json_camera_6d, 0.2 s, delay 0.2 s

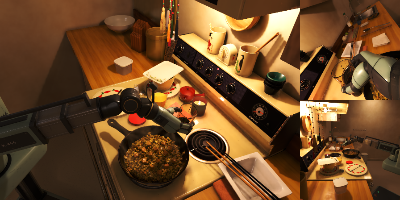R 134 69 841, 67 -2 75, 51 74 -44, 55, tips 15 7 124, 23 78 125, 6 77 125, -10 43 56. Camera 1676, 0 -77 -64
{"arm": {"position": [0.134, 0.069, 0.841], "rotation": [0.541, -0.673, -0.504, 0.514, 0.739, -0.435], "gripper": 0.055, "thumb": [0.015, 0.007, 0.124], "index": [0.023, 0.078, 0.125], "middle": [0.006, 0.077, 0.125], "ring": [-0.010, 0.043, 0.056]}}

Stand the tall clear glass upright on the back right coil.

{"arm": {"position": [0.226, 0.059, 0.851], "rotation": [0.416, -0.826, -0.380, 0.580, 0.563, -0.590], "gripper": 0.040, "thumb": [0.018, 0.028, 0.122], "index": [0.023, 0.068, 0.124], "middle": [0.006, 0.065, 0.122], "ring": [-0.010, 0.042, 0.056]}}
